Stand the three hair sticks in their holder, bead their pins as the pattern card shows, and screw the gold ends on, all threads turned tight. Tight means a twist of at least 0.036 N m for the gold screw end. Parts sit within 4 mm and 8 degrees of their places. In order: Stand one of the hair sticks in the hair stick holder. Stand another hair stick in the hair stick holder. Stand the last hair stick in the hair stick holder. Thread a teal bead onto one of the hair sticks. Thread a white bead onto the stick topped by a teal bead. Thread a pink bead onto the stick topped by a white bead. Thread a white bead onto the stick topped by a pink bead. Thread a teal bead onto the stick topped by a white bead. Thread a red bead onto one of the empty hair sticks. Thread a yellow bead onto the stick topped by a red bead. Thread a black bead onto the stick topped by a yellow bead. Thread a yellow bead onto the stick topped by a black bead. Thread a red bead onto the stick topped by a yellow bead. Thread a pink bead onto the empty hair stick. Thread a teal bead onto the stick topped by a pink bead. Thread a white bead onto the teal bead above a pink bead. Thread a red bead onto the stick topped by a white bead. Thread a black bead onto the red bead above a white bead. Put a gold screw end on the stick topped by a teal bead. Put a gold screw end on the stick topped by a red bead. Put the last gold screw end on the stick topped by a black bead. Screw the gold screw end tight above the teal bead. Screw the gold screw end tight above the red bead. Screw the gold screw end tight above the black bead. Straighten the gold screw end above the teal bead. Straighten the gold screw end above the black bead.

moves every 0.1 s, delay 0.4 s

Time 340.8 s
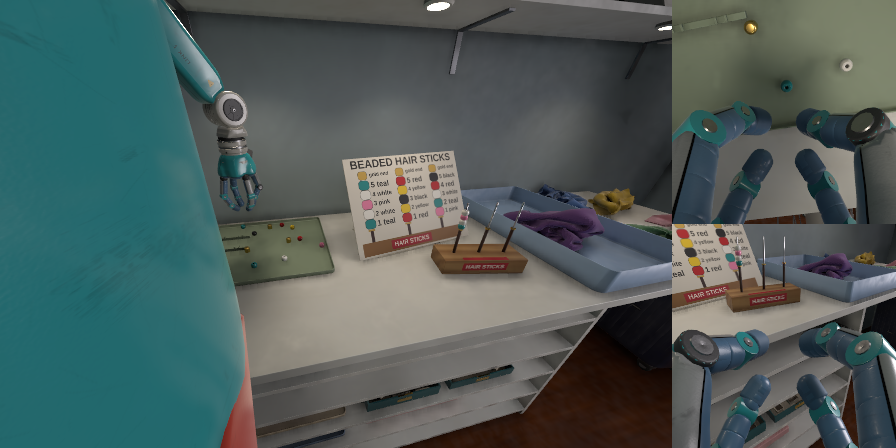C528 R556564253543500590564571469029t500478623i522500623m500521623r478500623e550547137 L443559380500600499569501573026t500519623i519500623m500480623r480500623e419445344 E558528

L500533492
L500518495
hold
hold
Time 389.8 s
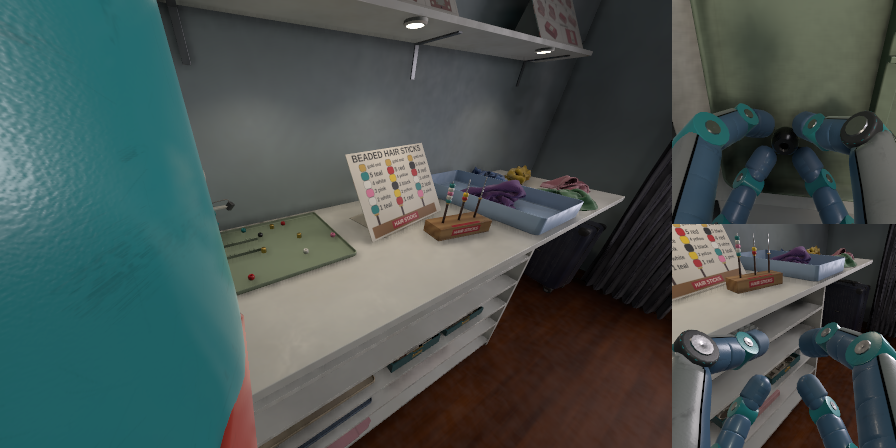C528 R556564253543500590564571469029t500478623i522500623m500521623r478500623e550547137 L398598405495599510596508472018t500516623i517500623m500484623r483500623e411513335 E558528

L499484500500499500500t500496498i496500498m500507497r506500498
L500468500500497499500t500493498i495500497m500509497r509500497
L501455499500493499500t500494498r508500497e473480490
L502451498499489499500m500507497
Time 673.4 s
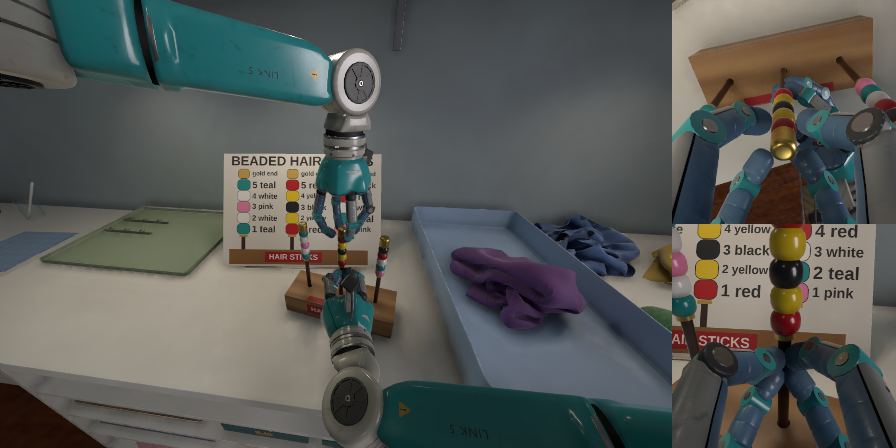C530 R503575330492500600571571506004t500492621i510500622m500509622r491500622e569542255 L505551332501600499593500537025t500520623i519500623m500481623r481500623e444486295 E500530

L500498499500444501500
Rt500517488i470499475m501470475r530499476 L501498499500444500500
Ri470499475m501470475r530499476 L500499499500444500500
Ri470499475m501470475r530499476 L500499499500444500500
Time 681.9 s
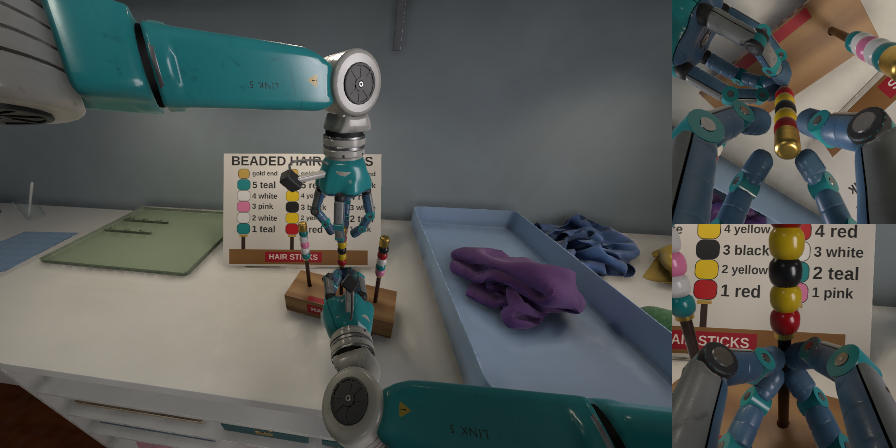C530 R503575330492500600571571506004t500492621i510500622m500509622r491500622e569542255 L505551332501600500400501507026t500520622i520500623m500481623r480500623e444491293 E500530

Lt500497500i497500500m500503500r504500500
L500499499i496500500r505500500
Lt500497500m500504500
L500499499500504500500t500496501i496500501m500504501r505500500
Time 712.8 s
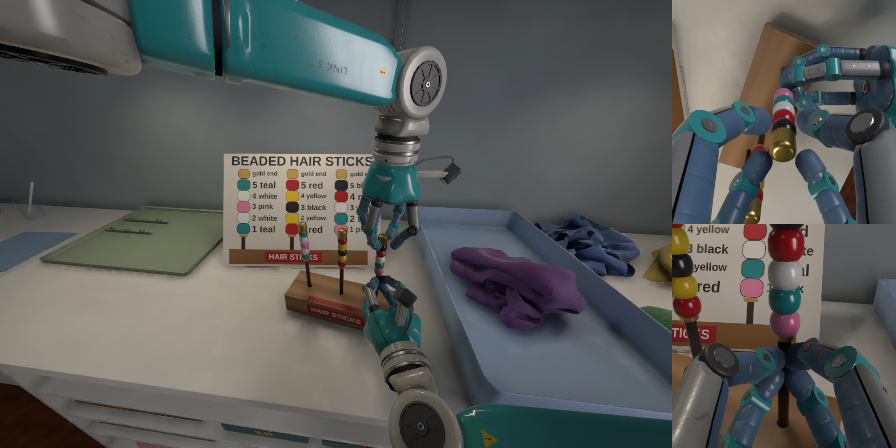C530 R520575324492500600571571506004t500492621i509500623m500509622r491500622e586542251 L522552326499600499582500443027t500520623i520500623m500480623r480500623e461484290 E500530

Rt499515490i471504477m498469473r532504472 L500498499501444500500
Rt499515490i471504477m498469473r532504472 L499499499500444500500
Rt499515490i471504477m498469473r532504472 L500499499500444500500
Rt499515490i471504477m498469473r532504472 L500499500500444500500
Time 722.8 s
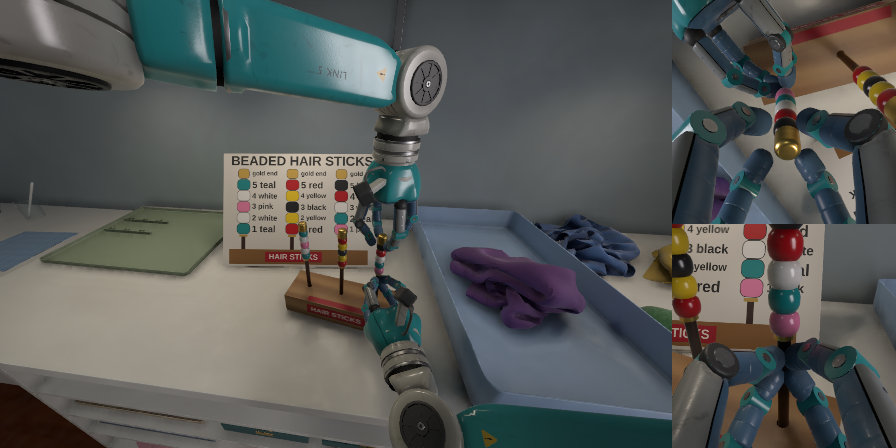C530 R520575324492500600571571506004t500492621i509500623m500509622r491500622e586542251 L522552326500600499402499480024t500519624i519500623m500481623r481500623e460486290 E500530

Rt499512492i472506479m497468472r533505470 L500499499500550499500i497500499m500504498
Rt499512492i472506479m497468472r533505470 L500498499500556499500t500496498i496500499m500504498
Rt499512492i473506479m497468472r533505470 L500498499500556500500t500495498i495500498m500505498r506500498
Rt499512492i473506479m497468472r533505470 L501498499500556500500i493500497m500507497r507500497
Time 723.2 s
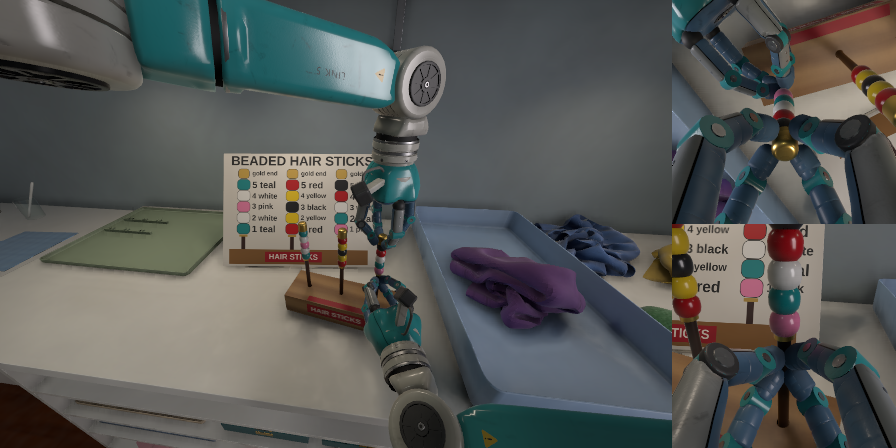C530 R520575324492500600571571506004t500492621i509500623m500509622r491500622e586542251 L522552326499600499401499487013t500513623i513500622m500487622r486500623e460486290 E500530

Rt499512492i473506479m497468472r533505470 L501498499500557500500t500494497i493500496m500508496r508500496
Rt499512492i473506479m497468472r533505470 L500498499500557500500i491500496m500509496r509500496
Rt499512492i473506479m497468472r533505470 L500498499500557500500
Rt499512493i473506479m497468472r533505470 L500498499500556500500t500494497m500508496
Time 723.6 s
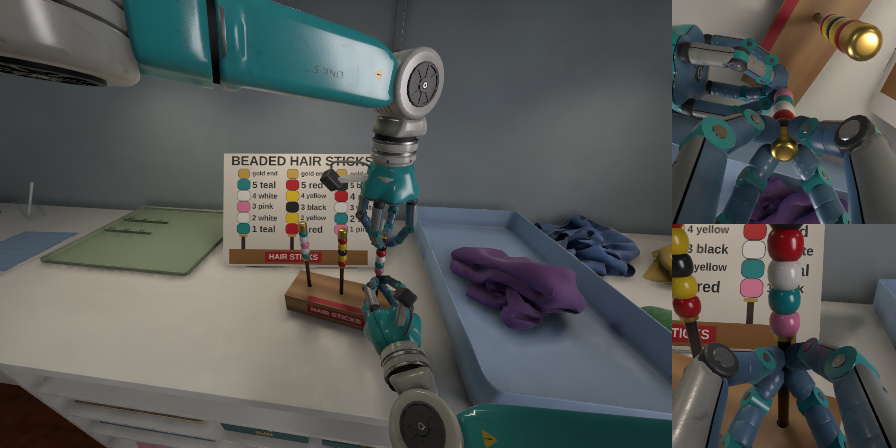C530 R520575324492500600570571506004t500492621i509500623m500509622r491500622e586542251 L522552326500600499420500560012t500513623i512500622m500487622r487500623e460485291 E500530

Rt499512493i473506479m497468472r533505470 L500498499500556500500
Rt499512493i473506480m497468472r533505470 L500498499500556500500
Rt499512493i473506480m497468472r533505470 L500498499500556500500t500495497i493500496m500507496r507500496
Rt499512492i473506479m497468471r533505469 L500498499500556500500t500496498m500506497r506500497
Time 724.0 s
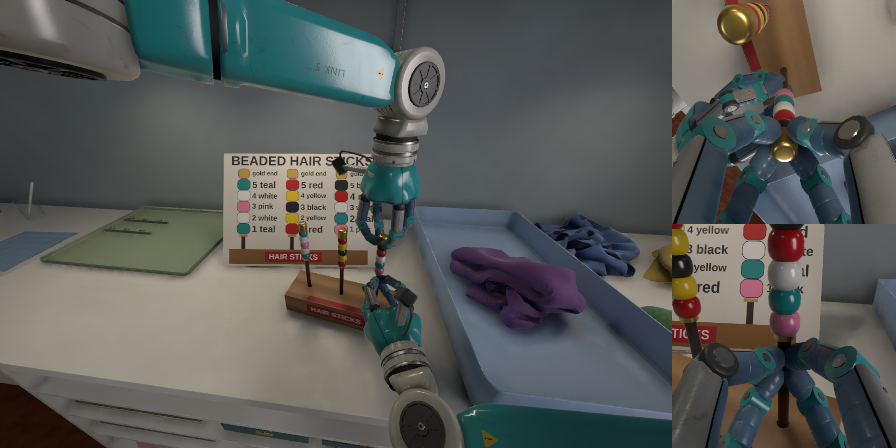C530 R520575324492500600570571506004t500492621i509500623m500509622r491500622e586542251 L522552326500600499491501600011t500512623i512500622m500488622r487500623e460485291 E500530

Rt499512492i473506479m497468471r533505469 L500498499500556500500i494500497m500505498r505500497
Rt499512493i473506480m497468472r533505470 L500498499499557500500
Rt499512493i473506480m497468472r533505470 L500498499499556500500
Rt499512493i473506480m497468472r533505470 L501498499500556500500
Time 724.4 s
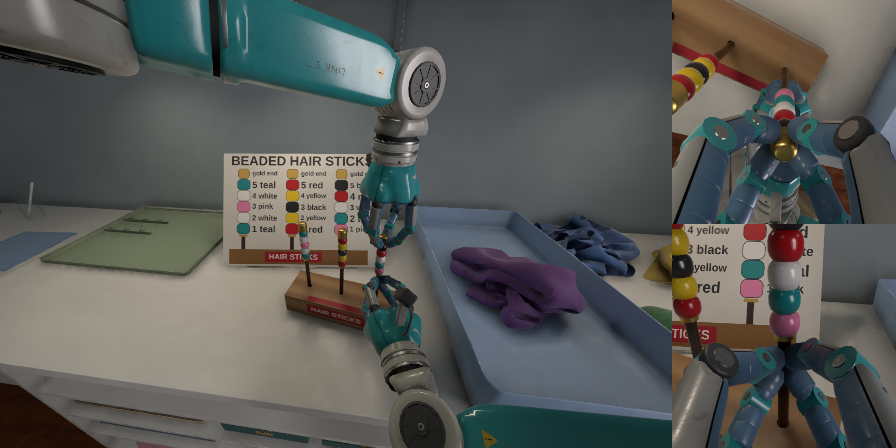C530 R520575324492500600570571506004t500492621i509500623m500509622r491500622e586542251 L522552326500600499568501574011t500512623i512500622m500488622r488500623e460484291 E500530

Rt499512493i473506480m497468472r533505470 L500498500500556499500
Rt499512493i473506480m497468472r533505470 L500498499500556500500
Rt499512493i473506480m497468472r533505470 L500498499500556500500
Rt499512493i473506480m497468472r533505470 L500498499500557500500
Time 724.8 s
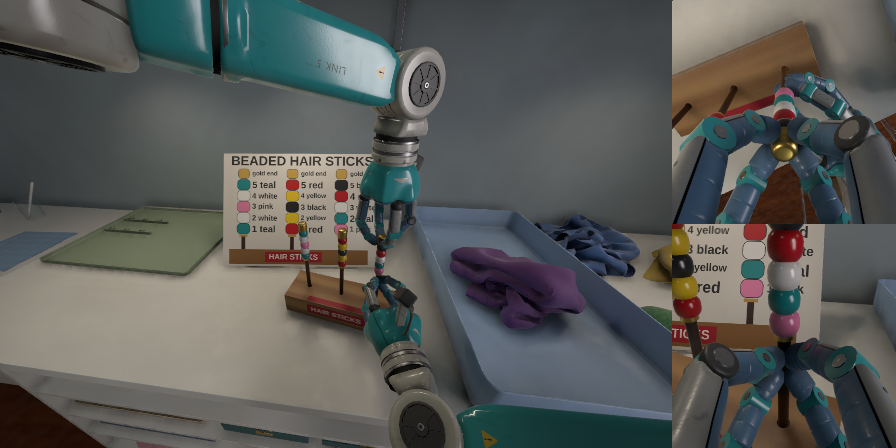C530 R520575324492500600570571506004t500492621i509500623m500509622r491500622e586542251 L522552326499600499600501500012t500512623i512500622m500487623r487500622e460483291 E500530

Rt499512493i473506480m497468472r533505470 L500498499500557500500
Rt499512493i473506480m497468472r533505470 L500498499500556500500
Rt499512493i473506480m497468472r533505470 L500498499500556500500
Rt499512493i473506480m497468472r533505470 L500498499500556500500
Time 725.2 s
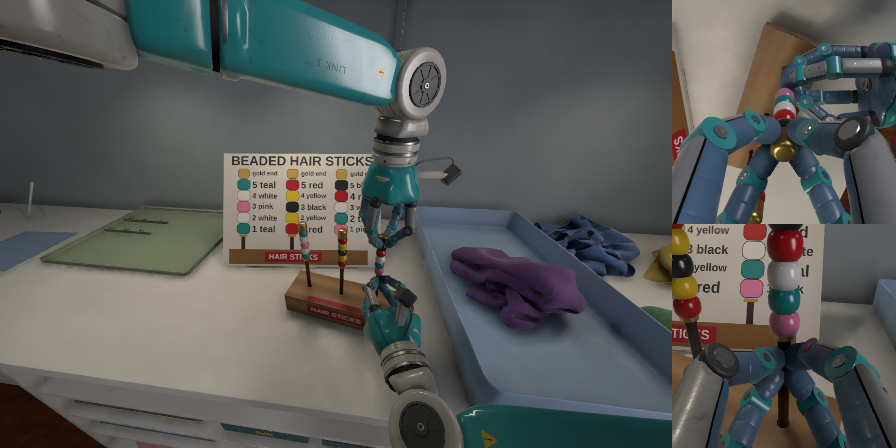C530 R520575324492500600570571506004t500492621i509500623m500509622r491500622e586542251 L522552326500600500567500426011t500512622i512500622m500487623r487500622e460483291 E500530

Rt499512493i473506480m497468472r533505470 L500498499500556500500
Rt499512493i473506480m497468472r533505470 L500498499500557500500
Rt499510494i476507483m497471475r531506473 L500498499500545500500t500497499i494500496m500507496
Rt499505497i482507488m496476481r526506479 L500498499500521500500
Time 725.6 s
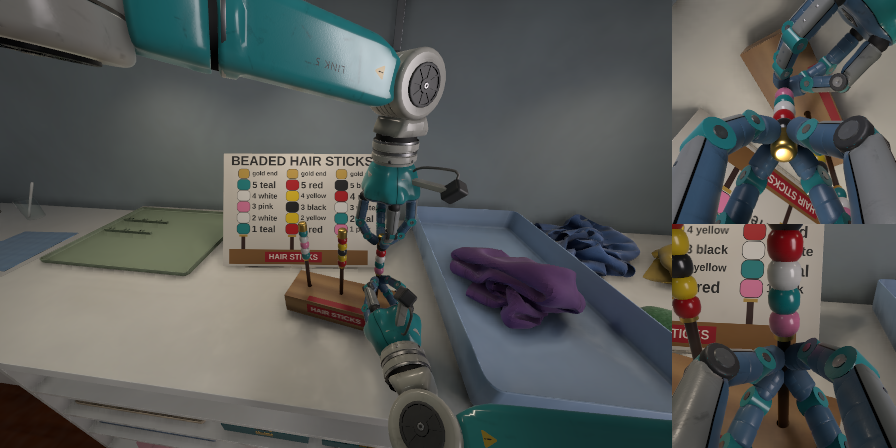C530 R520575324492500600570571506004t500492622i509500623m500509622r491500622e586542251 L522552326500600500490500400011t500512622i512500622m500487623r487500622e460483291 E500530

Rt499502499i487506493m496481487r520505486 L501498499500506501500
Rt499500500i492504496m497487492r513503492
Rt500499500i495503497m498492495r509502495 L501498499500500500500t500496498i493500497m500508496r508500497
Ri495503497m498490494r511502494 Lt500497499i495500498m500506497r506500498
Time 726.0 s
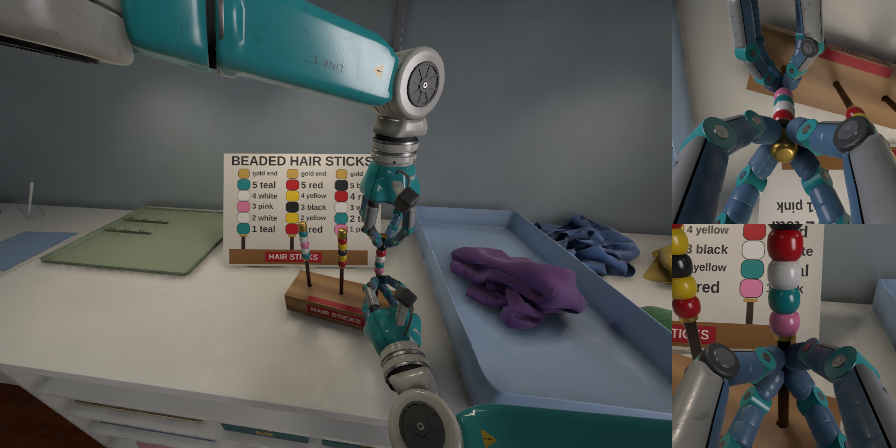C530 R520575324492500600570571506004t500492622i509500623m500509622r491500622e586542251 L522552326500600500424500435012t500512622i511500622m500487623r486500623e460482291 E500530

Rt500501500i493503497m498489494r513502493 Lt500499500i497500499m500503499r503500499
Rt500502499i492503496m498488493r514502492 Lt500499500i500500499m500500501r500500499
Rt500503498i490503495m497486492r515502491 L500497499500489500500t500501500i501500500m500499500r498500500
Rt499504498i489503494m497485491r516502490 L500497499500470500500t500503500i503500500m500498500r497500500
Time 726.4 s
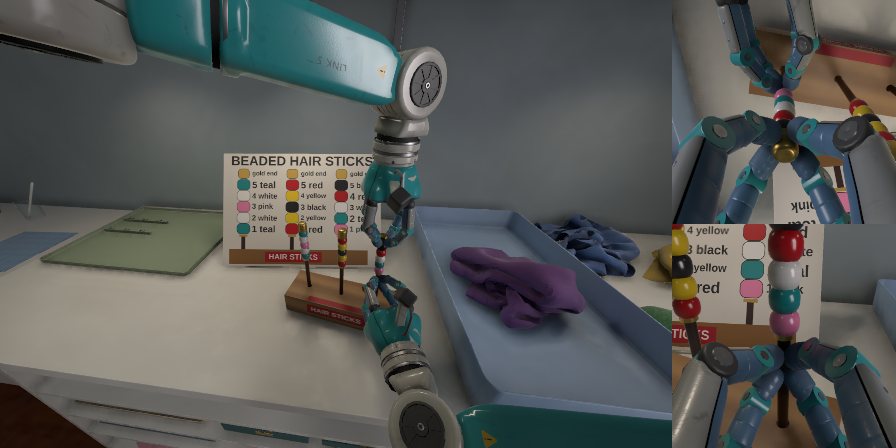C530 R520575324492499600570571506006t500490622i510500623m500509622r490500623e586542251 L522552326499600500421499439011t500512623i511500621m500487622r486500623e461482291 E500530

Rt499504498i487503493m497484490r517502489 L499498499500457500500t500504500i504500500m500496499r497500500e499504500
Rt499505497i486503492m497483489r519502488 L499499499500453500500t500504500i503500500r497500500
Rt499506497i485503491m497482488r520503487 L500499499500452500500t500504500
Rt499507496i484503490m497481487r521503486 L500498500501452500500i502500501
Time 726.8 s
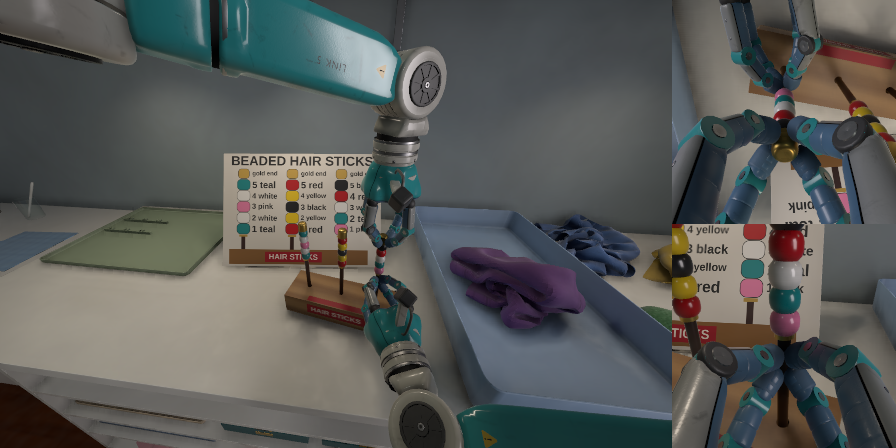C530 R520575324492500600570571506005t500491622i510500623m500509622r490500623e586542251 L522552326500600500425499434013t500513623i512500621m500486624r485500623e460482291 E500530

Rt499508496i482503489m497480486r522503485 L500499499501453500500t500502500i503500501m500498500
Rt499509495i481503488m497479485r523503484 L500499499500452500500
Rt500512493i478500486m500480487r522500486 L500499499500451500500i503500501m500499501r499500500
Rt500512492i477500484m500478485r523500484 L500498499500452500500
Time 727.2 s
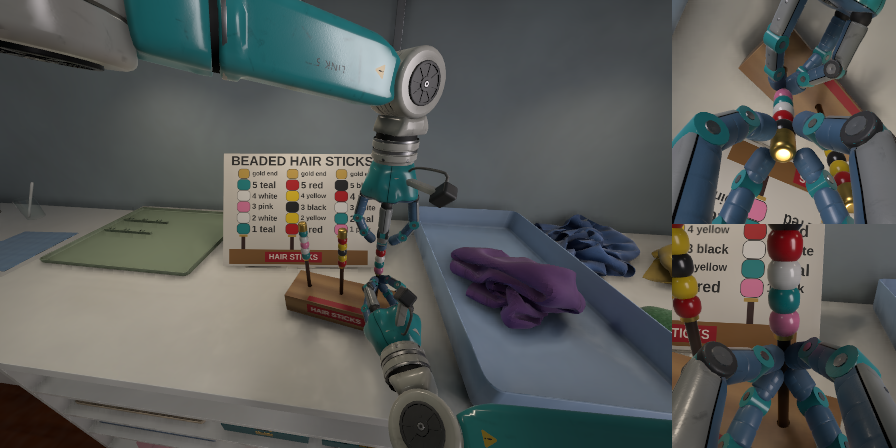C530 R520575324492500600570571506005t500491621i510500623m500509622r490500623e586542251 L522552326500600499482499402022t500517623i516500621m500482623r482500623e460483291 E500530

L500498499500463500500
Rt500514491i475500482m500476483r525500482 L500499500500482500500
Rt500515490i474500481m500475482r526500481
Ri473500480m500474481r527500480 L500499499
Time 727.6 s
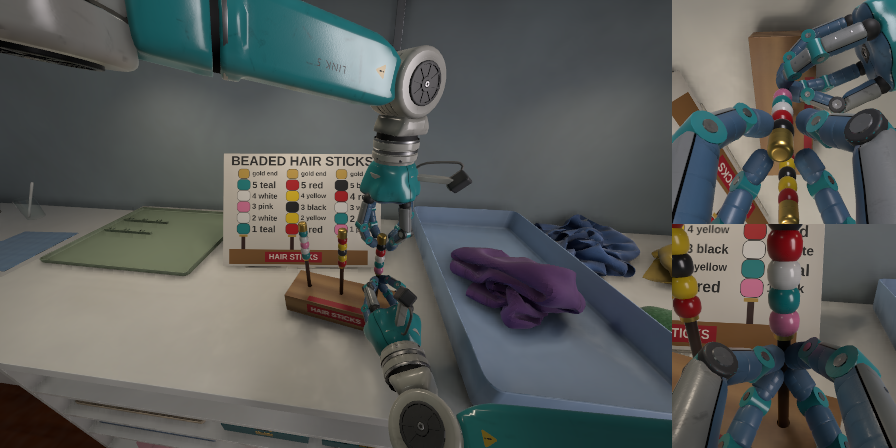C530 R520575324492500600570571506005t500491621i509500623m500509622r490500623e586542251 L522552326500600499550500414025t500519623i518500622m500481623r481500623e460483291 E500530

Rt500516489i472500479m500473480r528500479
Rt500517488i471500477m500473478r528500478
Rm500472478r529500477
Rt500518487i469500475m500471476r530500475 Lt500496500i496500500m500505500r504500500
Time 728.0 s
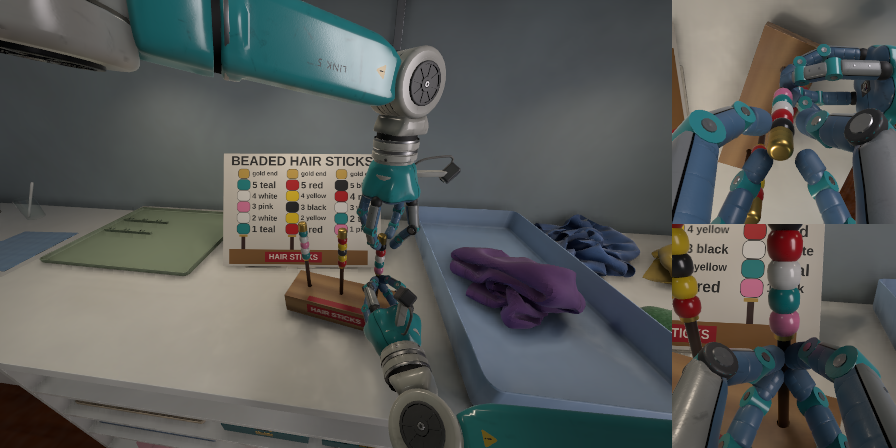C530 R520575324492500600570571506004t500491621i509500623m500509622r491500623e586542251 L522552326500600499576500435025t500519623i519500623m500481623r480500623e461483291 E500530

Rt500519486i469500474m500470475r531500474 L500499501t500495500m500506500r505500500
L500499502t500495500i495500500m500506500r505500500
L501499501t500499500i499500500m500502499r501500500
L501498500500503500500t500496498i494500498m500507497r507500497
L500498499500519500500t500492496i489500495m500512494r511500494
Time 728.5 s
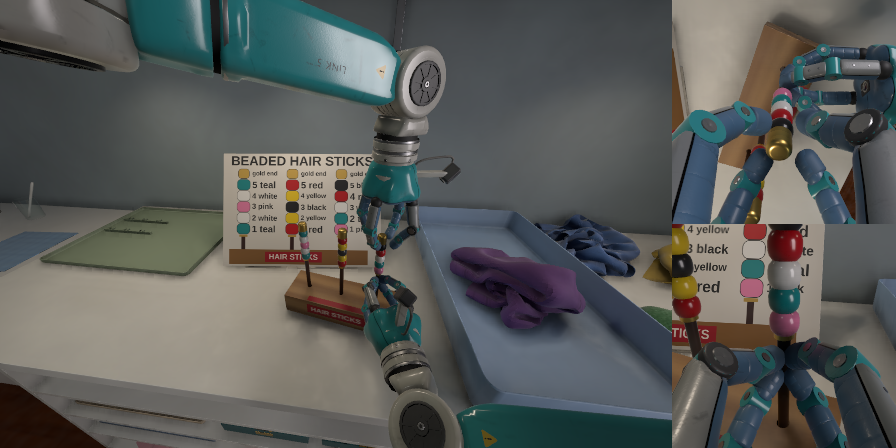C530 R520575324492500600571571506004t500491621i509500623m500509622r491500623e586542251 L522552326500600499576500435024t500519623i519500623m500481624r481500623e460483291 E500530

L500499499500537500500r511500495
L500498499500546500500t500495498i494500497m500509496r508500497
L500498499500548500500t500497499i496500499m500507497r506500498
L500498499500549500500
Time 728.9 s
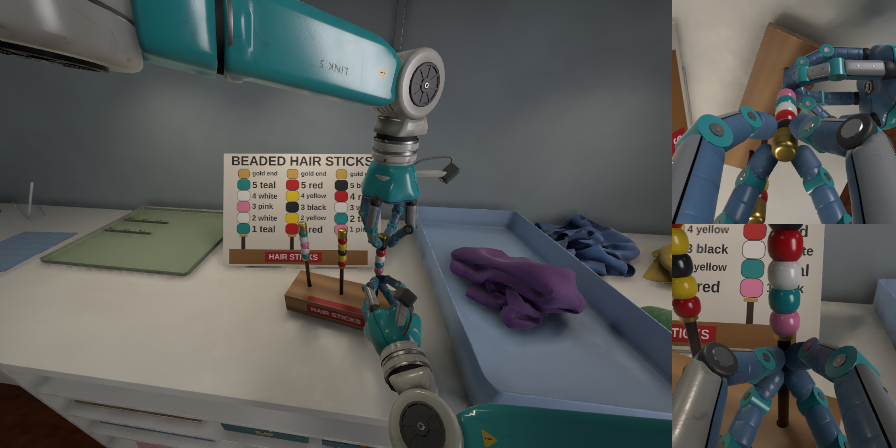C530 R520575324492500600570571506004t500491621i509500623m500509622r491500623e586542251 L522552327500600499575500434014t500514623i515500623m500486623r485500623e461484290 E500530

L500498499500548500500t500495497i495500497m500508496
L500498499500548500500t500494497i493500496m500509495r508500496
L500498500500548500500t500495498i496500498m500506497r506500497
L500498500500548500500r506500497
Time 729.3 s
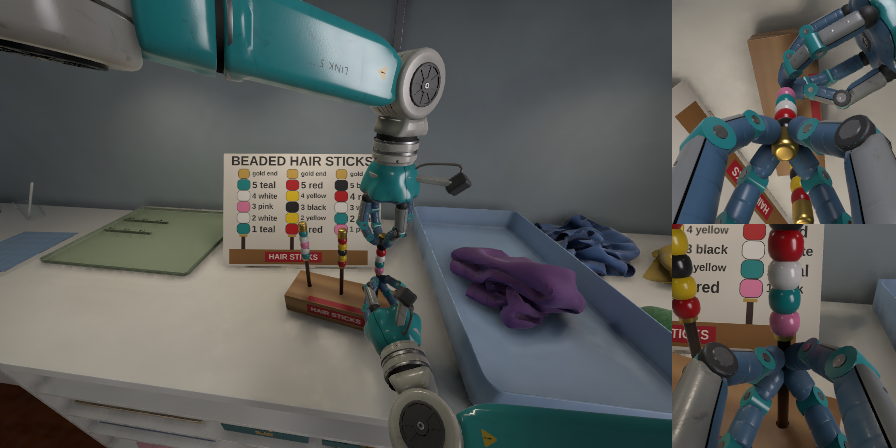C530 R520575324492500600570571506004t500491621i509500623m500509622r491500622e586542251 L522552327499600499523499403011t500513623i512500622m500488623r487500622e461483290 E500530

L500498499500545500500
L500498499500529500500t500495497m500506497
hold
hold
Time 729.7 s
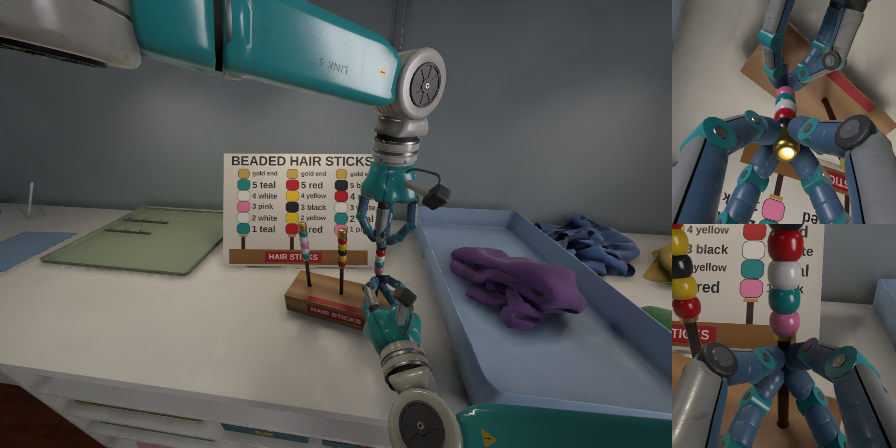C530 R520575324492500600571571506004t500491621i509500623m500509622r491500622e586542251 L522552327499600500454500411011t500513623i512500622m500489622r487500623e461483290 E500530

hold
Rt500510494i482500489m500483489r517500489
Rt500499500i499500500m500499500r501500500
Rt500498500i502500500m500502500r499500500
